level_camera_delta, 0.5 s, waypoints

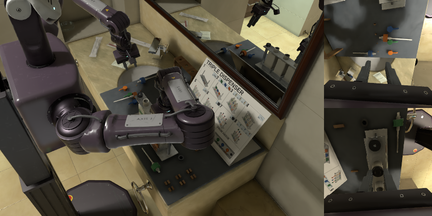R 10 886 750, -11 98 18, -87 0 -50, 25. L -143 850 1064, 11 95 28, -93 20 -31, 34. Base. Camera 1080, 1 73 68, 100 -1 0

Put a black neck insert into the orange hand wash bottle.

R500503500500500500515 L500500500 B500500500
